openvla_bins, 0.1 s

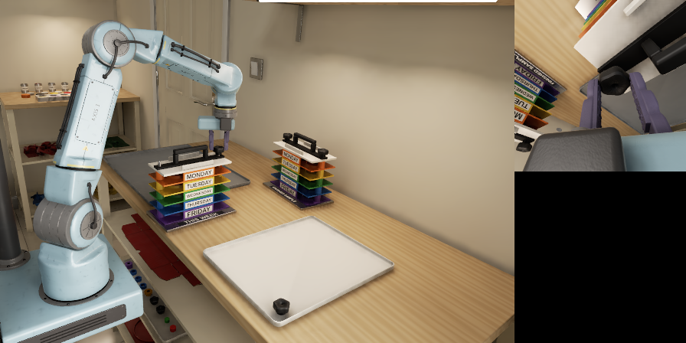R -100 -77 1158, -6 93 36, -99 0 -16, 31. Base. Camera 546, 6 -93 -36

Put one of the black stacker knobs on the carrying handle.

127 128 126 125 167 143 0 128 128 128
